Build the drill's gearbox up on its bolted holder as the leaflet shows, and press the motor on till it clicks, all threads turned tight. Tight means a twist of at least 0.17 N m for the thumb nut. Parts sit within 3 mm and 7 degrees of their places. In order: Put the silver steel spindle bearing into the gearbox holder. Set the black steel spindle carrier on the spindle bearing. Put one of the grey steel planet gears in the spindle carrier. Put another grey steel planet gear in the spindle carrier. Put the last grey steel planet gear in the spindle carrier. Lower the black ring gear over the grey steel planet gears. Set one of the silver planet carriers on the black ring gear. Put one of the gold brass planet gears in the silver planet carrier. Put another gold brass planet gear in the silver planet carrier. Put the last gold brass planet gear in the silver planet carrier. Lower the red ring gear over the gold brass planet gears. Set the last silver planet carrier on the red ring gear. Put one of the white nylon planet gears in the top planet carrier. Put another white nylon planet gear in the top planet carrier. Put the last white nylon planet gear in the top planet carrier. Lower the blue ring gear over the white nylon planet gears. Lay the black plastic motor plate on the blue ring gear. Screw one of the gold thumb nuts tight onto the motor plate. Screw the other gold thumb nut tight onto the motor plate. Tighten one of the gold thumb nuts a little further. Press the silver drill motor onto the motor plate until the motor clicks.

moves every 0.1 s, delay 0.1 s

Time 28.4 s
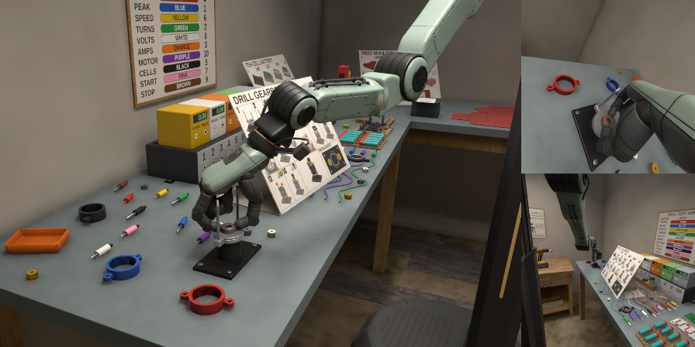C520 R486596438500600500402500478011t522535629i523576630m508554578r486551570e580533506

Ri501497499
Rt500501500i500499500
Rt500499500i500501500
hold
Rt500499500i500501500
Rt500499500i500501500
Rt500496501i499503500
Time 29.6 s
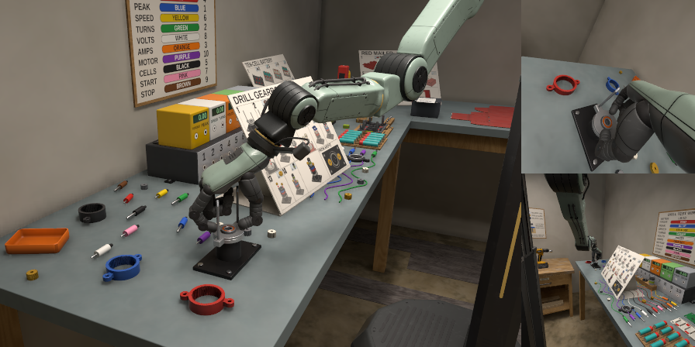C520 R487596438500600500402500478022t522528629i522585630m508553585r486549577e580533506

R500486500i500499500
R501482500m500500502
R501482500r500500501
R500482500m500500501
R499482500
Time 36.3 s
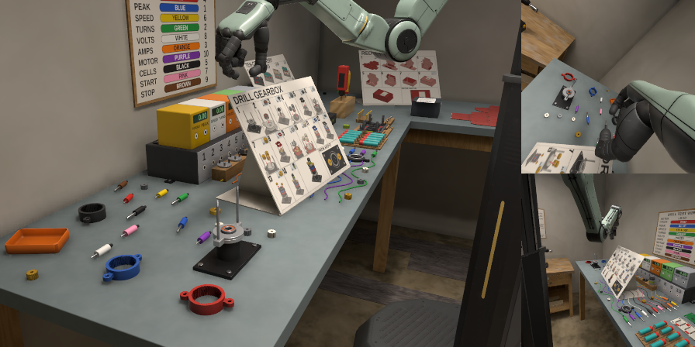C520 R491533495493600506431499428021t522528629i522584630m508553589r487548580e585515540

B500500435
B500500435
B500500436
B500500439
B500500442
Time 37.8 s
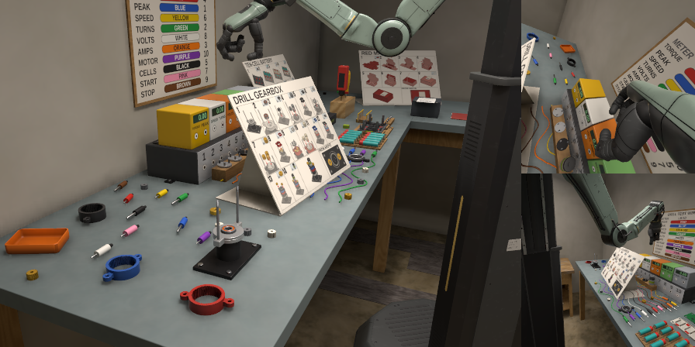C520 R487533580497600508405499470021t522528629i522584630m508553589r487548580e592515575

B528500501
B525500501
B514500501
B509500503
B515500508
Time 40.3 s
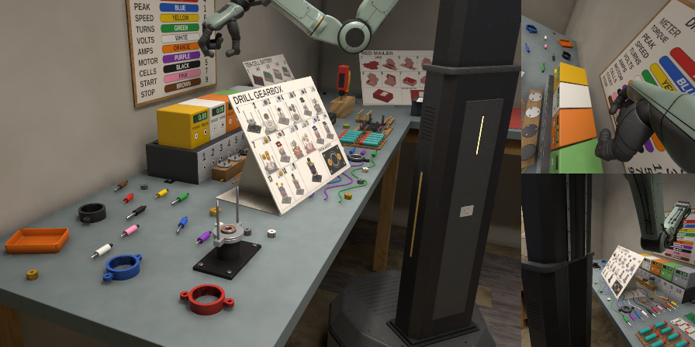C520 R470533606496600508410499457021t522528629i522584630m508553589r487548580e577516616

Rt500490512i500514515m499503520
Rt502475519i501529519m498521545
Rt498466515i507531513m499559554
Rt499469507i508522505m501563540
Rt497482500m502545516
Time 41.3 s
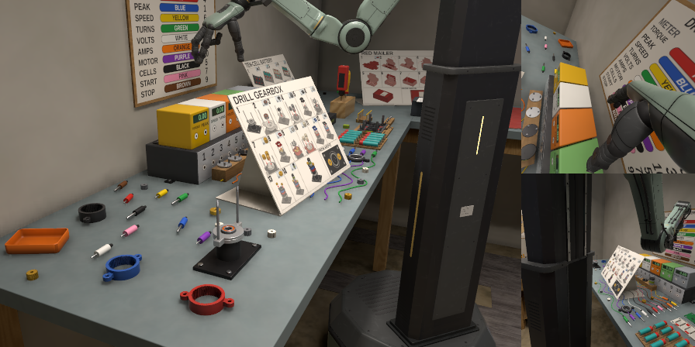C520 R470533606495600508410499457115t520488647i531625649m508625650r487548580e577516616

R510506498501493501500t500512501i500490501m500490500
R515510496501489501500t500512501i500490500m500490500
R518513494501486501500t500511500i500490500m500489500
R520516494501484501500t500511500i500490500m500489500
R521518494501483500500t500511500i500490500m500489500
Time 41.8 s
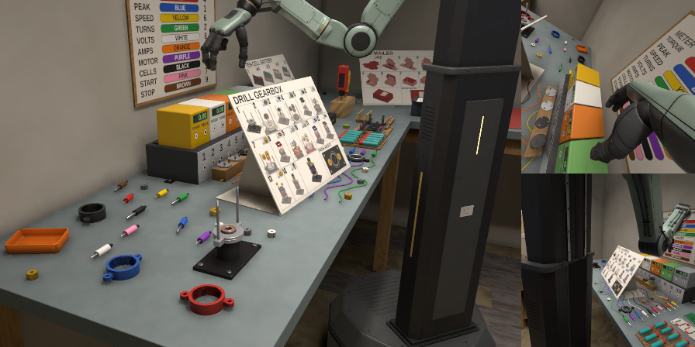C520 R478539603492599509422499438082t520506649i530608650m508609650r487548580e583520617

R521519494501483500500t500511500i500490500m500489500
R521520494501483501500t500510500i500490500m500489500
R522523493501483501500t500508500i500490500m500494500
R522524493501483501500t500501500i500499500r500500499
R522527494500483501500t500497500i500499500m500499500r499500500
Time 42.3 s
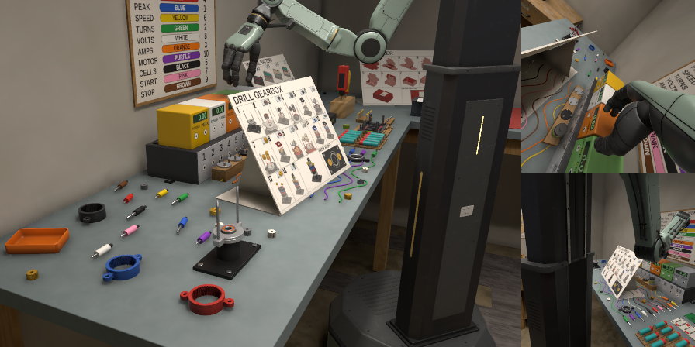C520 R488549599487599508444500417056t520519649i530594650m508596650r487548580e590524617

R521530494500483501500t499500500i500498500m500496500
R521535494501484501500t500501500i500497500m500499500
R520539494501484501500t500506499i500496499m500498499r500500498
R516541495500487501500t500502500i500499500m500498500r501500500
R512540497500491500500t500502500i500498500
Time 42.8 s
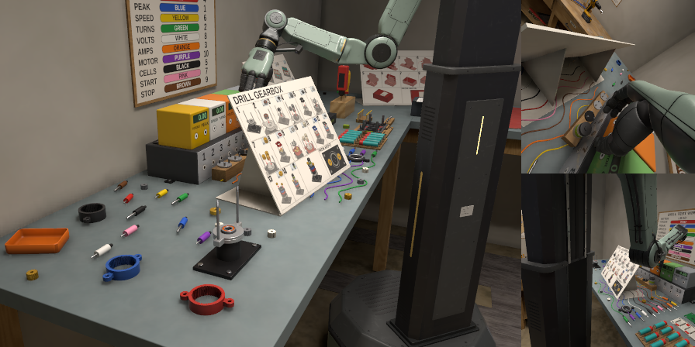C520 R499568596483598505473500404052t520521649i530591650m508593650r486548579e599528617

R507531499500495500500t500499500i500501500m500499500
R504522500r500500501
R502511501
hold
hold
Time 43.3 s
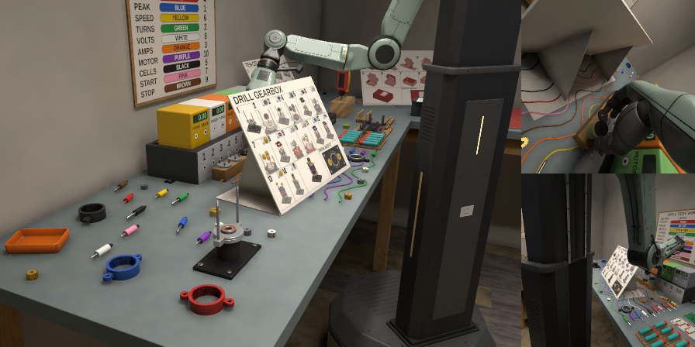C520 R501581595482598504479500402052t520520649i530592650m508592650r487548580e601529616

hold
hold
hold
R502501501
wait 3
R494502498
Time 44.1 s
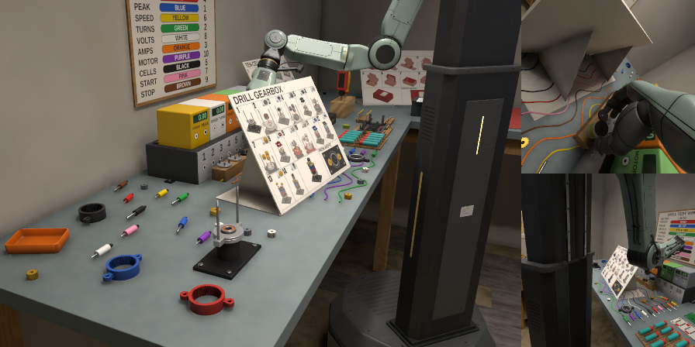C520 R501581595482598504479500402052t520520649i530592650m508592650r487548580e602529616

R488506496499499500500
R491511496
R496515499500500500500
R500516500
R502516501
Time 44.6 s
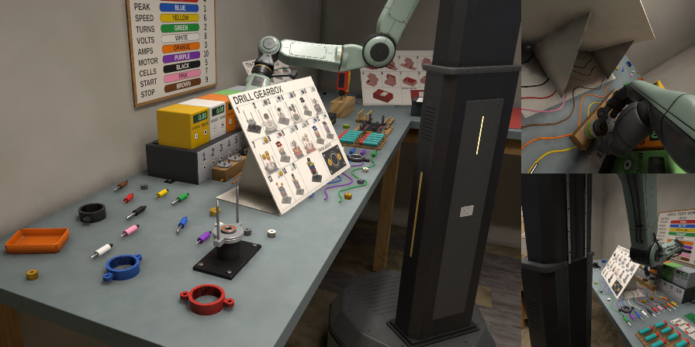C520 R497586594483598503479500402052t520520649i530592650m508592650r487548580e597527616

R502515501
R501514501
R501508501
hold
R502500500
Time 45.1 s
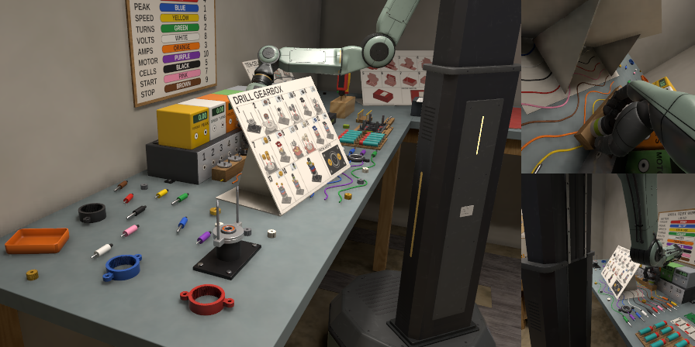C520 R497593594483598503479500402052t520520649i530592650m508592650r487548580e597527616

hold
hold
hold
R501501501t500503500i500497500m500497500
Rt500507500i500493500m500493500
Rt500510500i500490500m500490500
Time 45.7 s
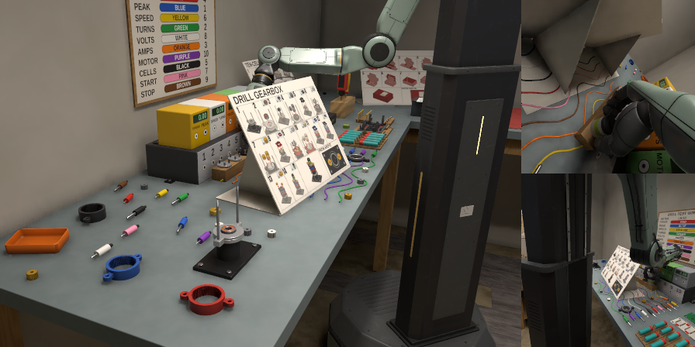C520 R497593593483598503479500402052t520520649i530591650m508591650r487548580e597527616

Rt500511500i500489500m500489500
Rt500506500i500489500m500489500
Rt500496500i500489500m500489500
Rt500505499i500498499m500500499r500500499
Rt501517496i499497498m500498498r500500497
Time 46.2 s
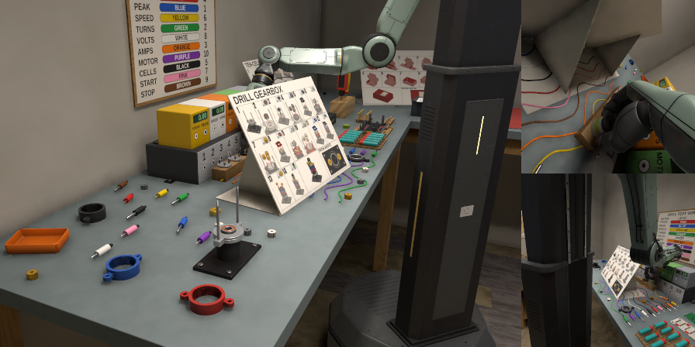C520 R497593593483598503479500402032t519527649i531578651m508578650r487548580e597527616

Rt503530492i499495497m500496496r500500496
Ri498490497m499491496
Rt503525493i498487496m499488495r500500496
Ri498486496
R504500499r500500497
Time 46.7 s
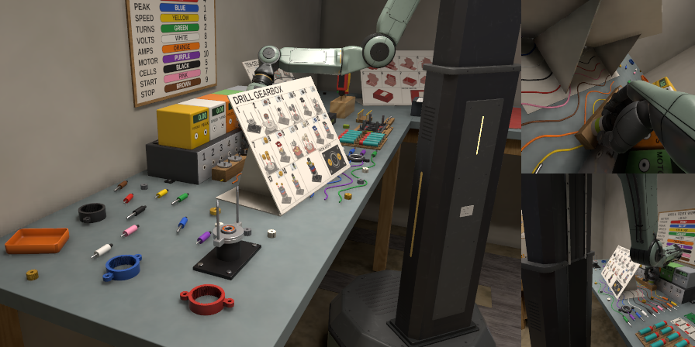C520 R497593594483598503479500402029t520531648i531580650m508580649r487548575e597527616

R509500497m500488496r500501497
R514500495
R516500495r500501497
R516500495
R515500495r500501497
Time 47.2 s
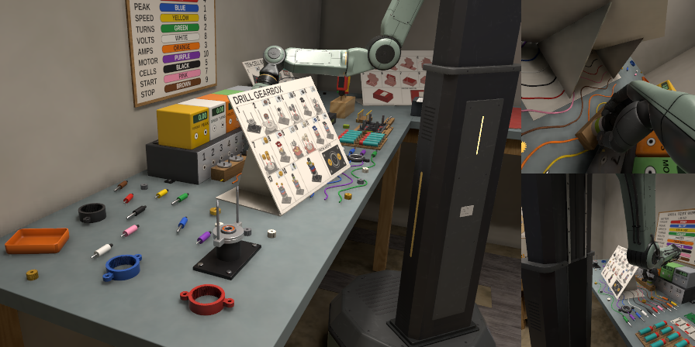C520 R502593592482598504479500402029t520531648i531579650m508579649r487550571e602529615

R514500495
R514500495
R515500497r499501499
R516499499
R515500503
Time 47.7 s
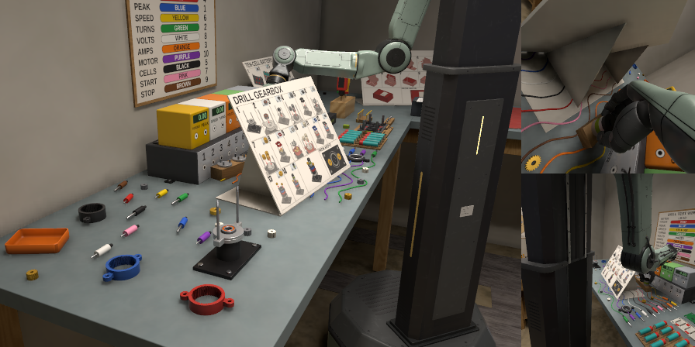C520 R509593589482598504479500402029t520531648i531579650m508579649r487551568e610531614

R512500508
R511500511
R510500513
R509500513
R509500513
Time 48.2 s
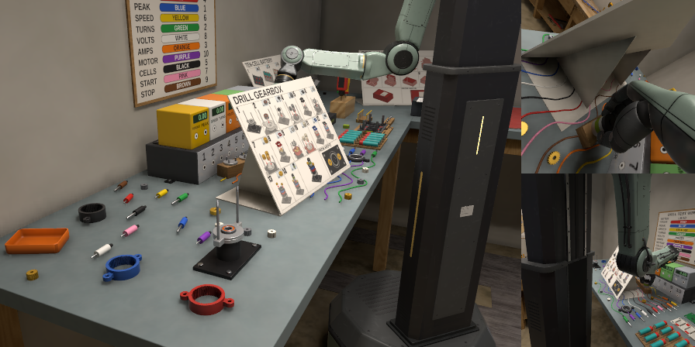C520 R515592593482598503479499402029t520531648i531579650m508579649r486551567e615533615

R508500510
hold
hold
hold
R501500501t501513497i499493498m500494498
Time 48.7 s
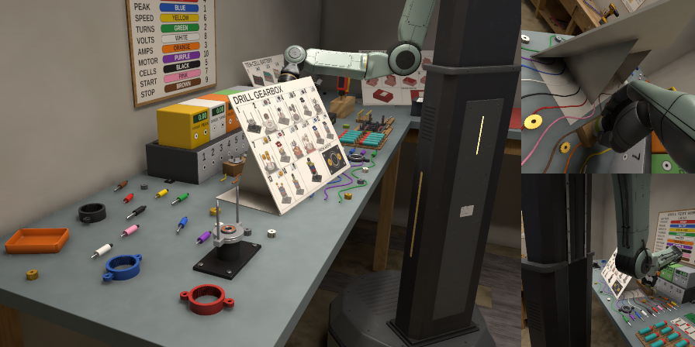C520 R518593597482598503479499402029t520531648i531579650m508579649r486551567e617533615

Rt500501500i500500501m500499500
Rt500499500i500501500m500501500
hold
Rt500500499i500501499m500501499
Rt500499500m500501500
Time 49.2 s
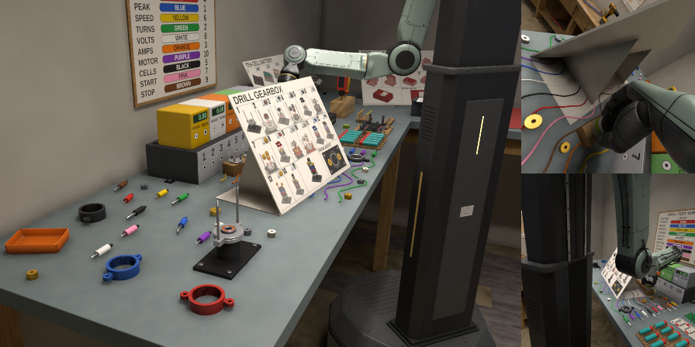C520 R518592597483598503479500402033t520529648i531581650m508581650r486551567e617533615

Rt500496500i500505500m500505500r500500501
Rt500492500i500509500m500510500r500498506
Rt500492500i500509500m500510500r500499506
Rt500495500m500506500r500499506
Rr501499506
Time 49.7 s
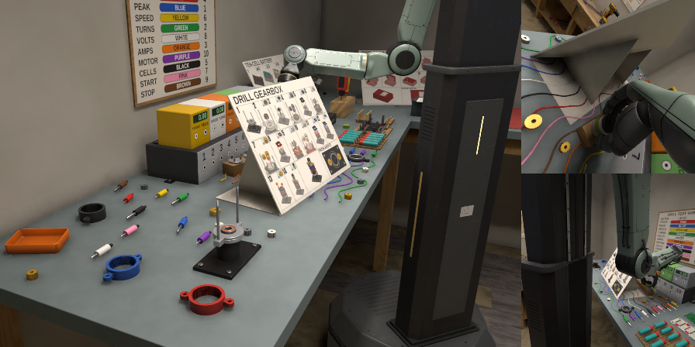C520 R518592597483598503479500402048t520522648i531589650m508590650r486550572e617533615

Rr501499506
R501497501
R501490501
R501483501
R501479501
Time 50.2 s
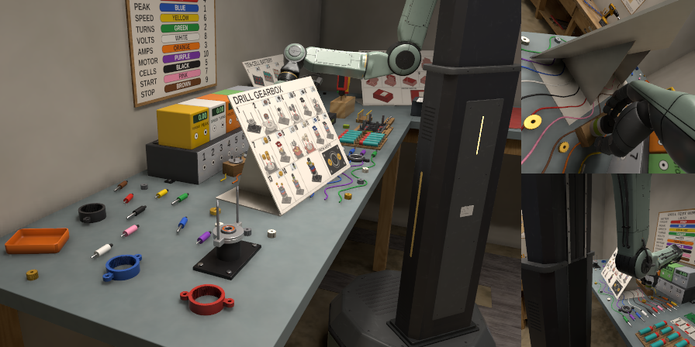C520 R518590597483598503479500402052t520520648i531591650m508592650r487549579e617533615

R501480501
R501484500
R501490500
R501496501
hold
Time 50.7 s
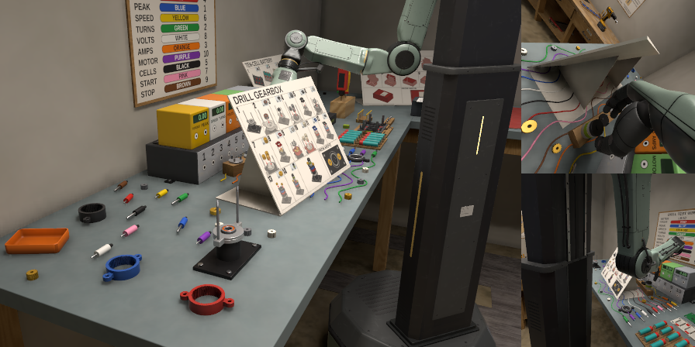C520 R518580597482598504479500402052t520520648i531592650m508592650r487549579e617533615

hold
hold
Rt500497501i499505501m500495498
Rt499487502i495516502m499477485
Rt500476501i495527501m499467466
Rt501475499i493523499m500468450
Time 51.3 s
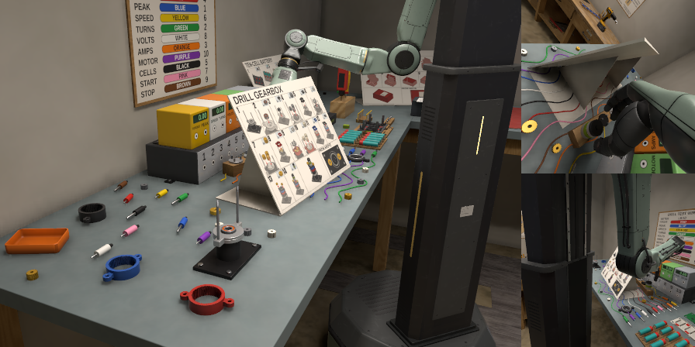C520 R518580597483598503479500402062t519508650i527608652m506569634r487549579e617533615

Rt501479497i493517496m501484457
Ri494508497m501494479
Rm500498492
Rm500499496
Rm500500496
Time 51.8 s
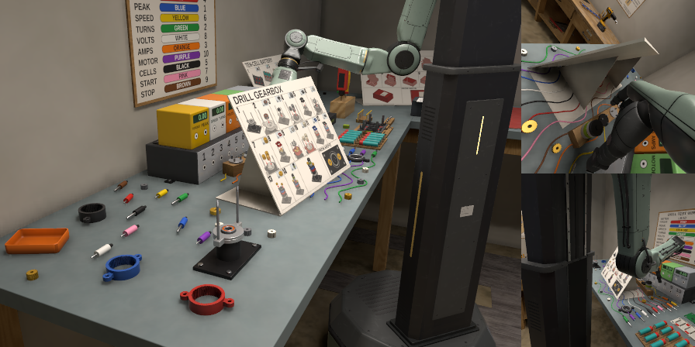C520 R518580597483598503479500402082t520487647i520625648m508552593r487549579e617533615

R499500499500499499500t500508502i500492502
R495499495500497498500t500512502i500488502
R491499491499494496500t500514501i500486501
R486500488499491495500t499512500i499488500
R483502485499489494500t499509500i499490500
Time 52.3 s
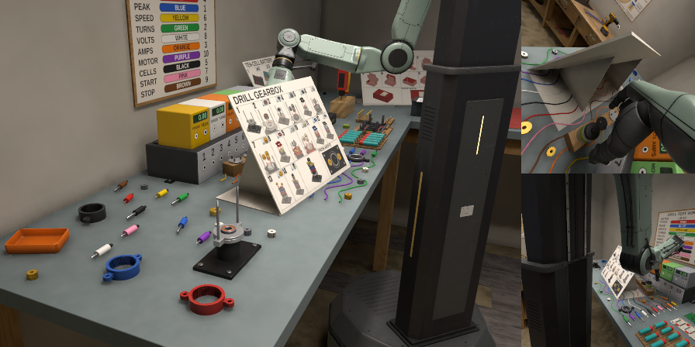C520 R515580594487599502486500401062t520500649i520611650m508552590r487549579e611532616

R482506483499488493500t500509500i500490497
R483512484499490493500t500509497i500489491
R487520487500492495500t500510489i501490485
R492522491500494497500t501510485i500496492
R497519496t502508485i502497492
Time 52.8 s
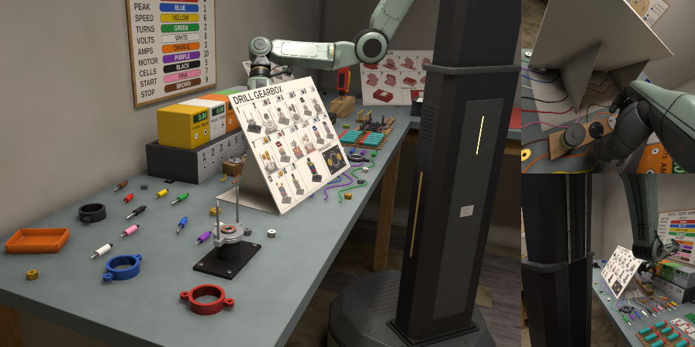C520 R506589584500600500506500400036t520517640i520593637m508552590r487549579e587523614

R500513500500499500500t500502498i500498499
R502506501t500502496i501497495
Rt500501497
Rt501501496
R501500500t500500498
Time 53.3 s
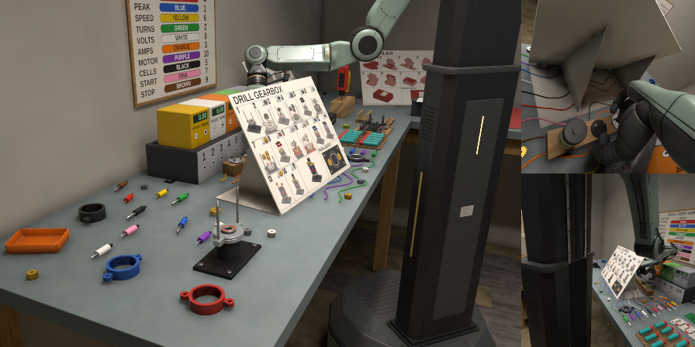C520 R505592584500600500507500400030t521522631i521590632m508552590r487549579e586522614

R501503500
R500508500500501500500
R499512500500502500500
R500512500
R502511500
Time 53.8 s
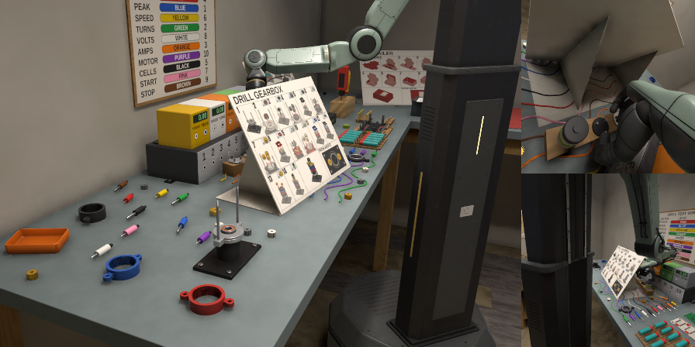C520 R504596584500600500505500400030t521522630i521590632m508552590r487549579e585521614

R502511501
R502511501
R501510500
R501508500
hold
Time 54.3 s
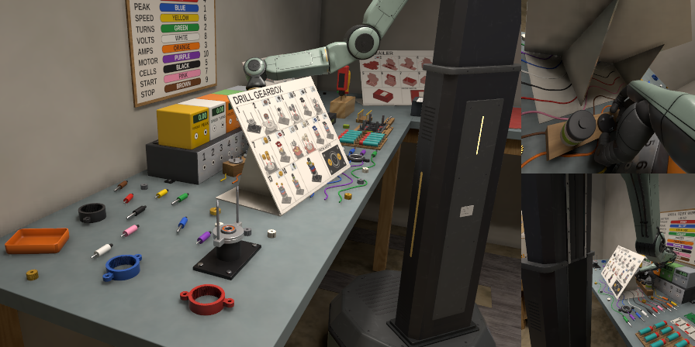C520 R504602584500600500505500400030t521522630i521590632m508552590r487549579e583520614

hold
Ri500501500
hold
hold
R502500500
R502500499i500501501
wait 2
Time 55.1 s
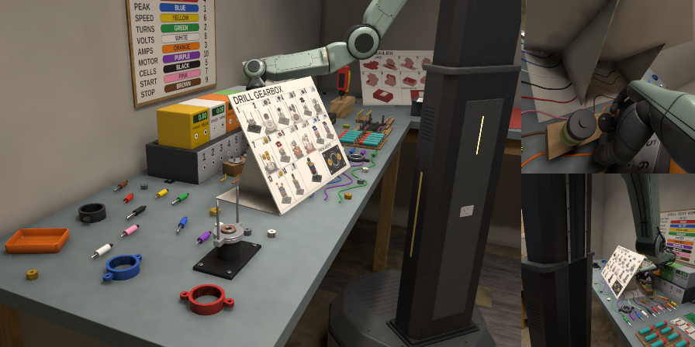C520 R504602584500600500505500400030t521522630i522591631m508552590r487549579e583520614

Rt501501498i500499499
Rt501505498i500495498
Rt501508499i501492499
Rt501510500i502490500
Rt500508500i501490500
Rt500497500i500498500
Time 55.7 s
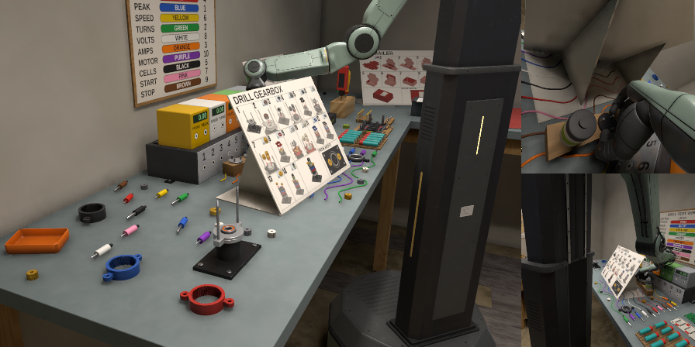C520 R504602584500600500505500400020t522528629i523583631m508552590r487549579e583520614

Rt500500498i500497498m500500499
Rt501501498m500500497r500500498
Rt501504499i501497499m500500496r500500496
Rm500500496
Rt500504499i501496499m500500497r500500497
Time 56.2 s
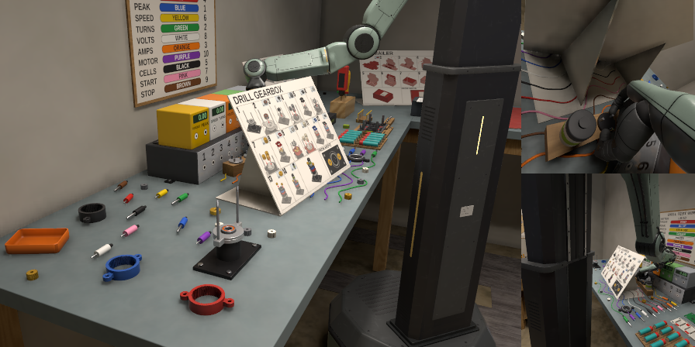C520 R504602584500600500505500400020t523528629i523582630m508552586r487549577e583520614

R502499500t500505498i501494498m500500497r500501497
R502497500t500506498i501493498m500500497r500501497
R501496500
R501495501t500507497i501492497m501500497r500500497
hold
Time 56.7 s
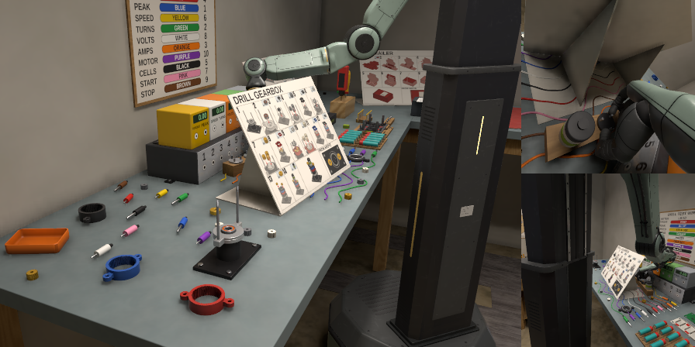C520 R504601583500600500505500400019t522529629i523582631m508552582r487550572e583521614

Rt500508497i501491497m500501497r499501497
R502499500
Rt501509497i502490496m500501497r500501498
hold
R501494501
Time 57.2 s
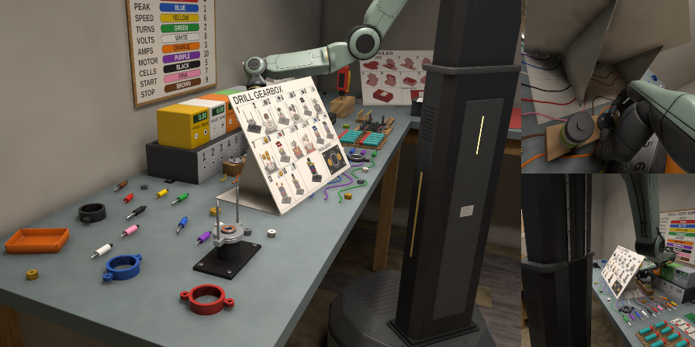C520 R504601583500600500505500400019t522529629i523582631m508553578r486551569e584521614

R501487501
R502485500
R502485500i501490496m500501499r500501499
R502483501
R501480501
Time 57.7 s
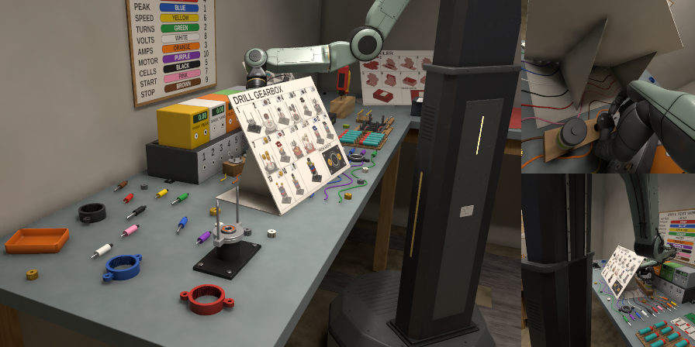C520 R504593583500600500505500400020t522529630i523582631m508554576r487552568e586522614

R501472501
R501463500
R501459500
R501458500
R500461500
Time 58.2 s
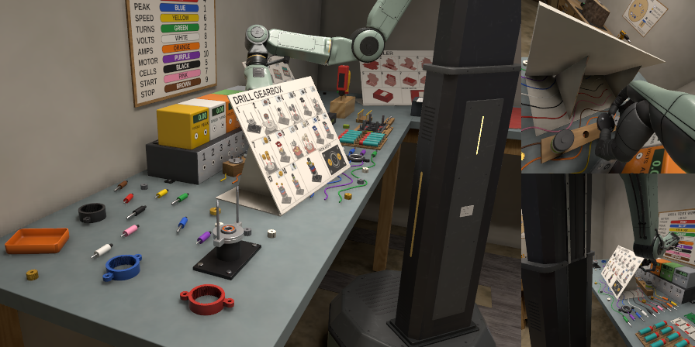C520 R504572584499600500505500400020t522529630i523581631m508555576r487552567e587522614

R496466500
R485473498
R474477495
R464480492
R458481491
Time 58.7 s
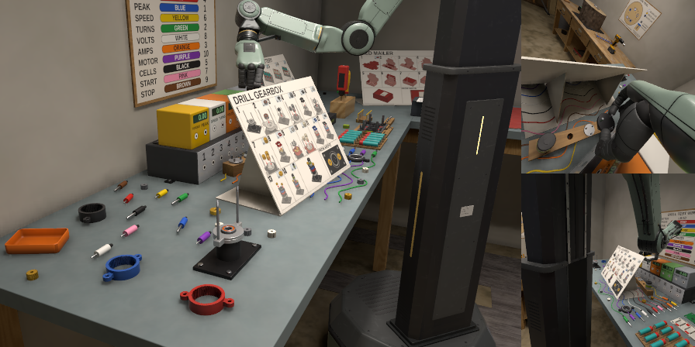C520 R496558582500600500505500400020t522529630i523581631m508555576r487552567e579518613

R458483492
R463486493
R472490494
R481493496
R492496498
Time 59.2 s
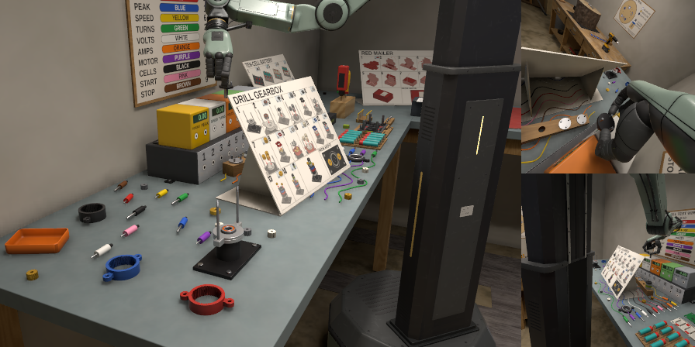C520 R475551577501600500506500400020t522529630i523581631m508555576r487552567e558499611

hold
hold
hold
B496500495
B488500486
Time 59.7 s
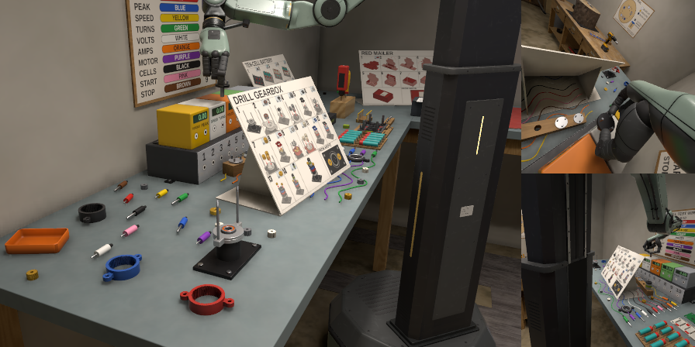C520 R473550577500600500505500400020t522529630i523581631m508555576r487552567e556497611

B479500474
R504498499 B471501464
R504498499 B463502454
B457502448
B453502445
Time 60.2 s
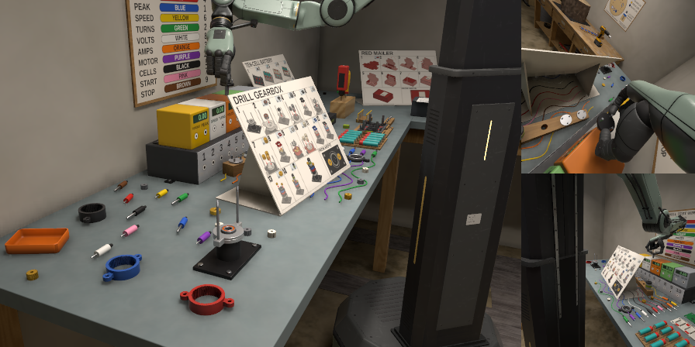C520 R477550585500600500490500400020t522529630i523581631m508555576r487552567e564497606

R502500500 B450503441
B448503438
B448503439
B450503442
R492505500 B453503445
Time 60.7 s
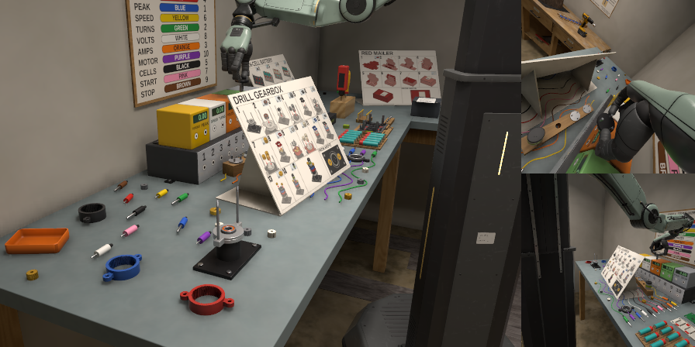C520 R488549595499600500470500405020t522529630i523581631m508555576r487552567e571494599

R491506500 B460502454
B467502462
R504498502 B474501470
B483501481
R501499500 B492501491
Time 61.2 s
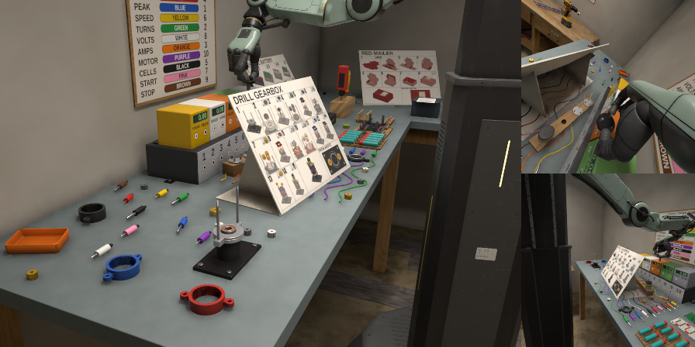C520 R492550601500600500455500411020t522529630i523581631m508555576r487552567e577493591

R497502500 B494501498
B487501501
B476501501
B466500502
B457500504
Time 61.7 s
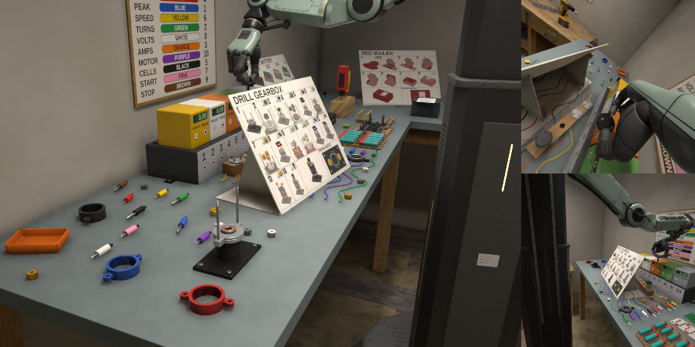C520 R491551595500600499454499411020t522529630i523581631m508555576r487552567e577493585

B450500503
B446500502
B445500501
B446500501
B450500501
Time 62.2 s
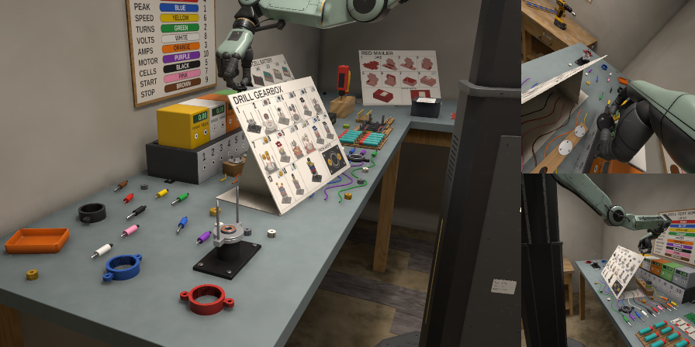C520 R485551565500600500455500411020t522529630i523581631m508555576r487552567e571493557

B456500501
B463500501
B473500500
B485500500
B494500501
